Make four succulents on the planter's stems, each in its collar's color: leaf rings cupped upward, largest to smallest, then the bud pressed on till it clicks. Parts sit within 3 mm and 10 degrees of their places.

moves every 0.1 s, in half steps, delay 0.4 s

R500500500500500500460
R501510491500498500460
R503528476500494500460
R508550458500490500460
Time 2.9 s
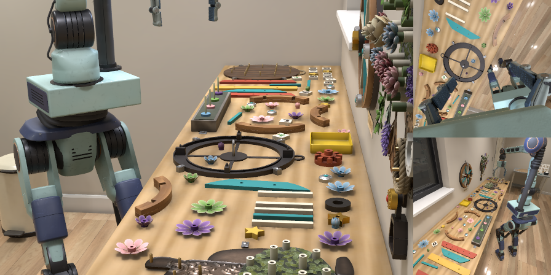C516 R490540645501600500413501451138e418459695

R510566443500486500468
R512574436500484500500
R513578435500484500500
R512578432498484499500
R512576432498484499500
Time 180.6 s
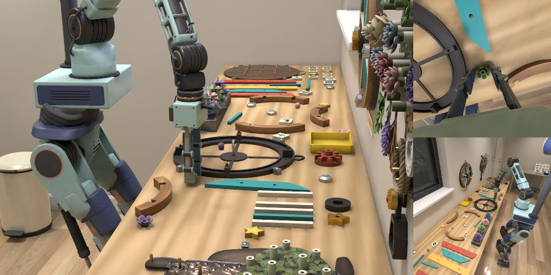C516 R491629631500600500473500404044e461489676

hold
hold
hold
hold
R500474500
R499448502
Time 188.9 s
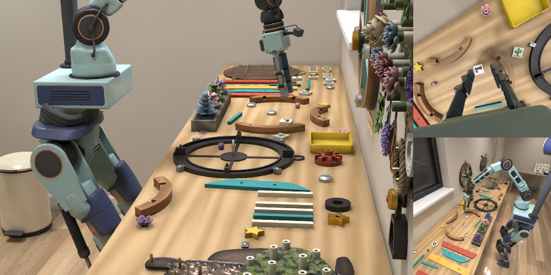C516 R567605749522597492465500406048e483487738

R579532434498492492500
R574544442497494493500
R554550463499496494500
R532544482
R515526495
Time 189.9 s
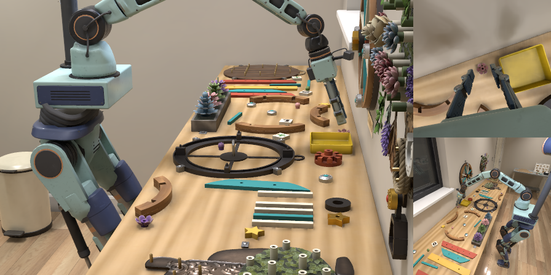C516 R600620721533594492477500403048e500511724

R513536499
R513530499
R507520497
R503510499
hold
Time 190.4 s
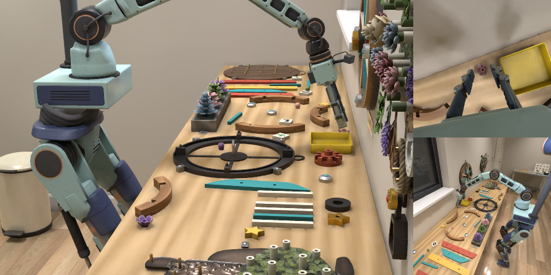C516 R601624721533594491474500404048e502516725

hold
R500500500500500500487
hold
hold
hold
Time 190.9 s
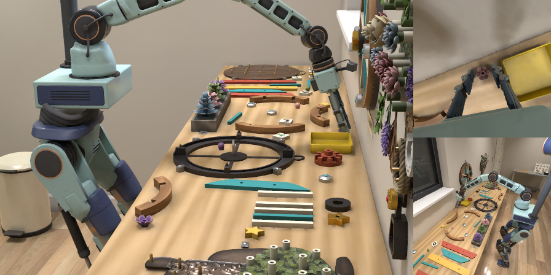C516 R603628721533594491474500404048e503519725

hold
hold
R482482505
R461462509
R442438513
R430432517
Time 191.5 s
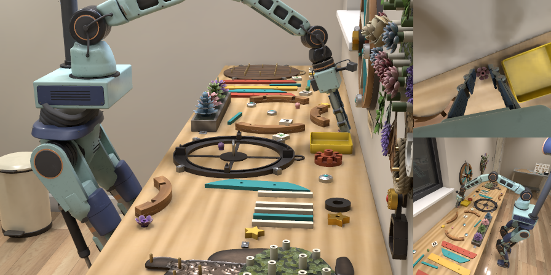C516 R603628721533594491474500404037e503519725

R419434527
R413444537
R411456548499498502500
R409466554
R408478560501498503500
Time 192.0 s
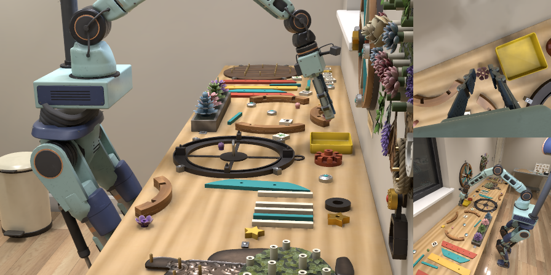C516 R587613725534594491473500404037e491496727

R407484562501498503500
R409486563
R410486564499498502500e441462529
R409488563499496502500e442466525
R409488563e440468528
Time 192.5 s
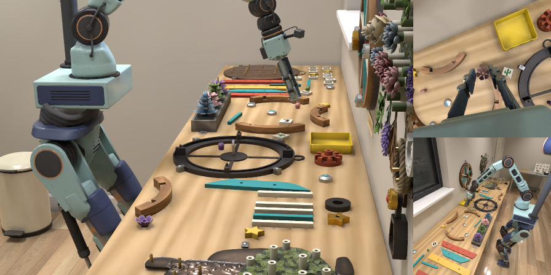C516 R562604740534594492475500403037e474479737

R411486562501498503500e438472527
R411486562501498503500e438474523
R409486563501496503500
R409486563
R411488562499498502500
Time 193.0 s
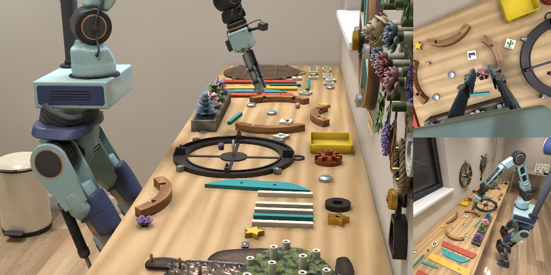C516 R537600756534594492477500403037e457469745

R419488558
R435490547500498500500
R454494532
R475498517
hold
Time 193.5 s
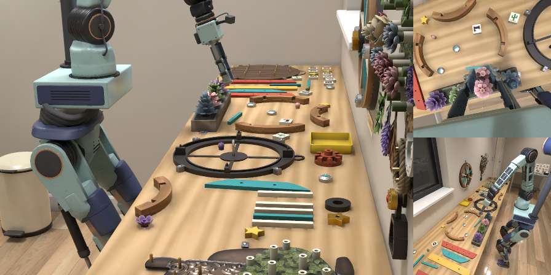C516 R513597773534594493480500402037e441464748

hold
hold
R488510504
R477520507
R481522504
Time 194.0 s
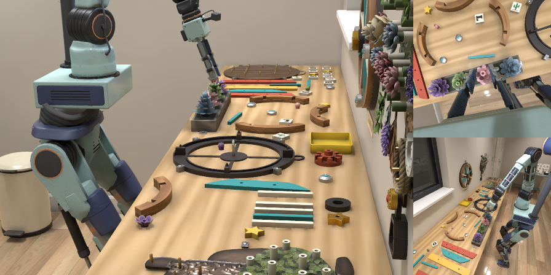C516 R507596777534594493480500402037e437463748

R494518501
R500514500
R500514500
R500512500
R500512500
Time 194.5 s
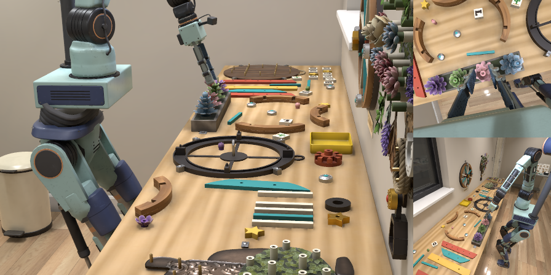C516 R503600778534594493480500402037e438464751

R500508500
hold
R500500500
hold
R500502500
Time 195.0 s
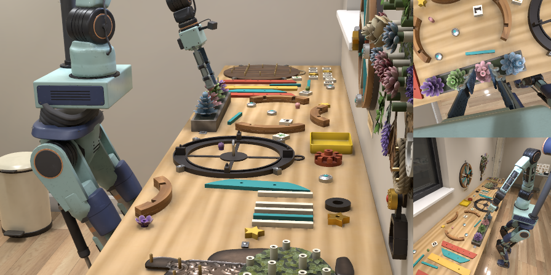C516 R503603778534594493480500402037e439465753

R500512500
R500522500
R500520500
R500508500500500500511
R500502500
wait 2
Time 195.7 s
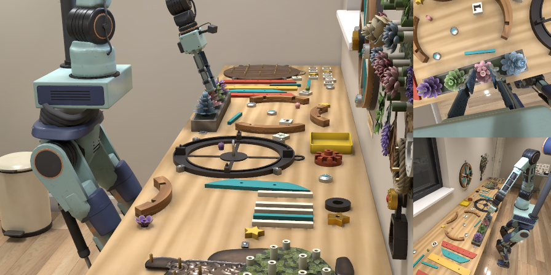C516 R503606778534594493480500402037e441466756

hold
hold
R500474500
R500448493500500500496
R498438461
R500450425501498503500
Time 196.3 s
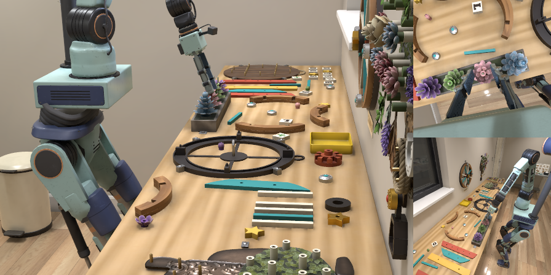C516 R503607778534594493480500402048e441466757

R502470402501498506500
R501488390499498506500
R498498390499498506500
R500500391500498504500
R502500388500498504500
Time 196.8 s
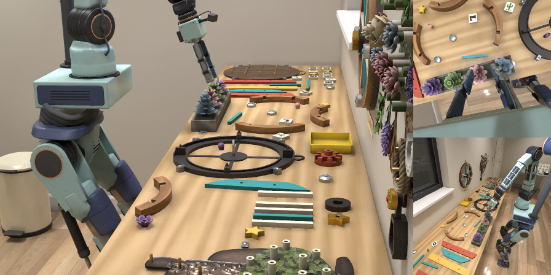C516 R504594764532595495481501402048e432460740

R501500390499498506500
R501500390499498506500
R500500387499498506500
R499502386499498506500
R498502390500498504500
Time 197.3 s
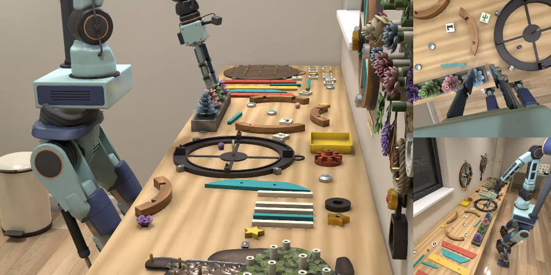C516 R504594734528596496483501402044e428459731

R496504386500496504500
R495504388499496506500
R491506386499498506500
R491506390499498506500
R487506388499498506500
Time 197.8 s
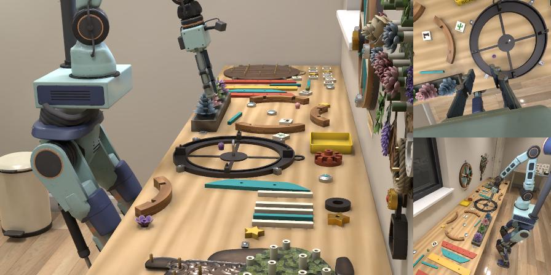C516 R503594704523597498484501401044e433460727

R487506388500498504500
R485508389500498504500
R482508390499498506500
R481508391499498506500
R478508389500498504500
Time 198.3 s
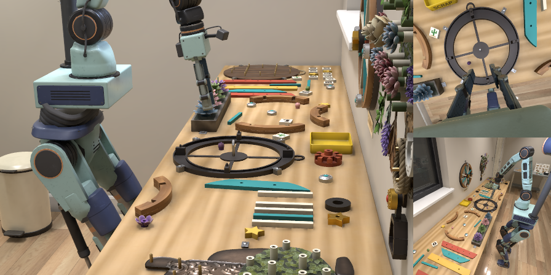C516 R501595674518598498486501401044e445463718

R476510391500498504500
R474512391500498504500
R472512395500500504500
R466514392499500506500
R466514396499498506500
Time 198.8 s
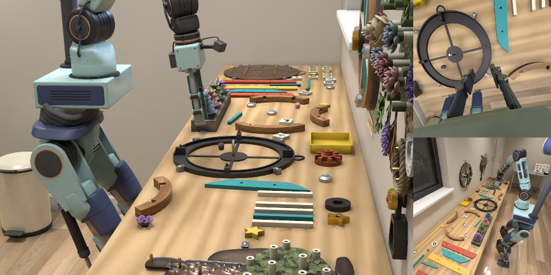C516 R495598643513599499488501401044e455471703

R464514395
R463516397498498503500
R459518396499498506500e508556434
R458518398499498506500e504562434
R458518398500498504500e495564433
